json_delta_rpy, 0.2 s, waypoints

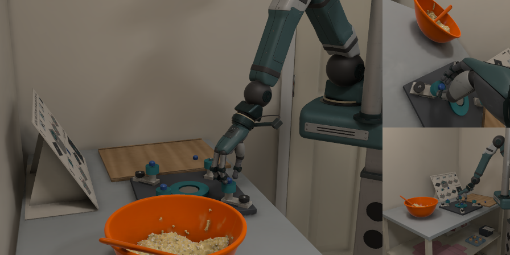R 238 445 94, -1 -2 -100, 40 92 -2, 27, tips 15 26 124, 24 68 126, 7 68 126. Base. Camera -313 1590 606, 48 -83 -28, -86 -50 0

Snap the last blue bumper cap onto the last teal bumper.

{"arm": {"position": {"x": 0.5, "y": -0.5, "z": 2.8}, "rotation": {"roll": 0.0, "pitch": 0.1, "yaw": 0.0}, "grip": 0.27, "thumb": {"thumb_x": 0.1, "thumb_y": -0.2, "thumb_z": 0.0}, "index": {"index_x": -0.1, "index_y": 0.3, "index_z": 0.0}, "middle": {"middle_x": 0.0, "middle_y": 0.4, "middle_z": 0.0}}}
